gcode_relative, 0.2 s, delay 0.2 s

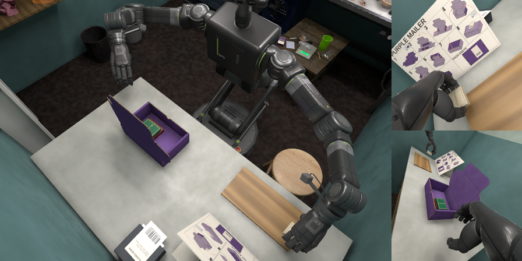R 505 -219 1013, 15 20 -97, 59 77 25, 51, tips 14 14 124, 21 80 125, 4 80 125, -12 81 122, -27 83 109. L 552 616 958, 0 0 -100, -100 8 0, 44, tips 15 -16 124, 21 -75 126, 4 -75 125, -13 -75 122, -27 -71 109. Base. Camera 865 449 1804, -39 -32 -86, -67 74 2

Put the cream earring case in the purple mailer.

T1 G91 G1 X-0.2 Y-0.4 Z0.0 A0.0 B0.0 C0.0 S51.6
T2 G91 G1 X-1.0 Y-45.6 Z7.1 A0.1 B0.0 C0.2 S29.9
